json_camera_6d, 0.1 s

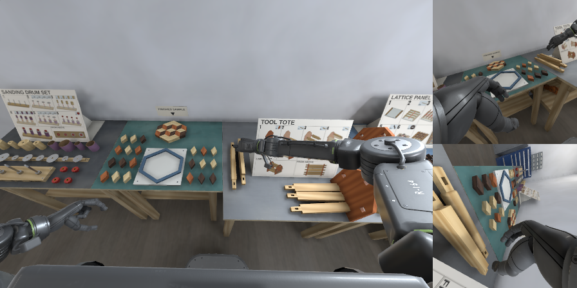R 131 21 767, 6 1 100, -100 -7 6, 38, tips 13 14 104, 20 65 105, 5 64 105, -8 34 56, -18 33 50. L -375 233 496, 51 55 66, -4 78 -63, 42, tips 13 -12 105, 20 -67 105, 5 -67 105, -8 -34 55, -18 -33 50. Base. Camera 737, 0 -63 -78
{"right": {"position": [0.131, 0.021, 0.767], "rotation": [-0.070, 0.998, -0.004, -0.996, -0.070, 0.056], "gripper": 0.038, "thumb": [0.013, 0.014, 0.104], "index": [0.020, 0.065, 0.105], "middle": [0.005, 0.064, 0.105], "ring": [-0.008, 0.034, 0.056], "little": [-0.018, 0.033, 0.050]}, "left": {"position": [-0.375, 0.233, 0.496], "rotation": [0.858, -0.300, -0.418, -0.035, 0.777, -0.629], "gripper": 0.042, "thumb": [0.013, -0.012, 0.105], "index": [0.020, -0.067, 0.105], "middle": [0.005, -0.067, 0.105], "ring": [-0.008, -0.034, 0.055], "little": [-0.018, -0.033, 0.050]}, "base": [0.000, 0.000, 0.000]}

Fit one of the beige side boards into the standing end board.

{"right": {"position": [0.132, 0.046, 0.795], "rotation": [-0.021, 1.000, 0.013, -1.000, -0.021, 0.015], "gripper": 0.038, "thumb": [0.013, 0.014, 0.104], "index": [0.020, 0.065, 0.105], "middle": [0.005, 0.064, 0.105], "ring": [-0.009, 0.034, 0.055], "little": [-0.018, 0.033, 0.050]}, "left": {"position": [-0.375, 0.233, 0.496], "rotation": [0.857, -0.300, -0.419, -0.036, 0.777, -0.629], "gripper": 0.042, "thumb": [0.013, -0.012, 0.105], "index": [0.020, -0.067, 0.105], "middle": [0.005, -0.067, 0.105], "ring": [-0.008, -0.034, 0.055], "little": [-0.017, -0.033, 0.049]}, "base": [0.000, 0.000, 0.000]}
